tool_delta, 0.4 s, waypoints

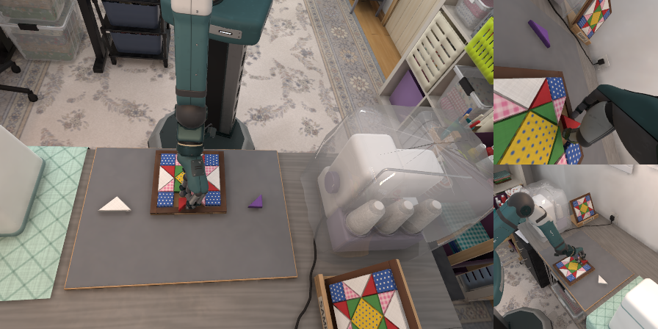R -58 739 358, -34 92 -19, 48 0 -88, 14, tips 15 27 124, 15 67 125, 6 43 69. Base. Camera 782, 12 83 54, 99 -14 0

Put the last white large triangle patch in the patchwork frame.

R498502499509505496501t500499500i500500500m500500504 B500500500
